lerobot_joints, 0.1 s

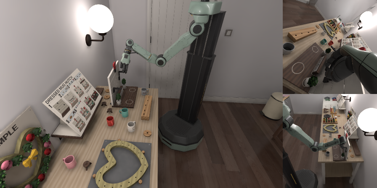R joints 58 35 86 41 -108 -84, 504 -442 231, 16 -18 -97, 78 63 1, 11, tips 19 41 148, 31 70 150, 8 71 150, -13 51 67. Torso joints 687. Base. Camera 1325 604 896, -58 -58 -58, -71 71 -1
{"j1.pos": 58.4, "j2.pos": 35.5, "j3.pos": 85.6, "j4.pos": 41.5, "j5.pos": -107.6, "j6.pos": -83.9, "grip.pos": 9, "thumb_x.pos": 19.2, "thumb_y.pos": 40.6, "thumb_z.pos": 148.4, "index_x.pos": 31.3, "index_y.pos": 69.8, "index_z.pos": 150.3, "middle_x.pos": 8.0, "middle_y.pos": 70.9, "middle_z.pos": 149.8, "ring_x.pos": -13.3, "ring_y.pos": 51.1, "ring_z.pos": 67.1, "t1.pos": 687.4, "forward.pos": 0.0, "left.pos": 0.0, "turn_left.pos": 0.0}

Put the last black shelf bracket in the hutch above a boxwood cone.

{"j1.pos": 58.3, "j2.pos": 35.4, "j3.pos": 85.3, "j4.pos": 41.1, "j5.pos": -106.8, "j6.pos": -84.5, "grip.pos": 0, "thumb_x.pos": 21.2, "thumb_y.pos": 58.0, "thumb_z.pos": 142.7, "index_x.pos": 29.6, "index_y.pos": 61.1, "index_z.pos": 147.2, "middle_x.pos": 8.0, "middle_y.pos": 61.8, "middle_z.pos": 145.8, "ring_x.pos": -13.3, "ring_y.pos": 51.2, "ring_z.pos": 67.0, "t1.pos": 687.5, "forward.pos": 0.0, "left.pos": 0.0, "turn_left.pos": 0.0}
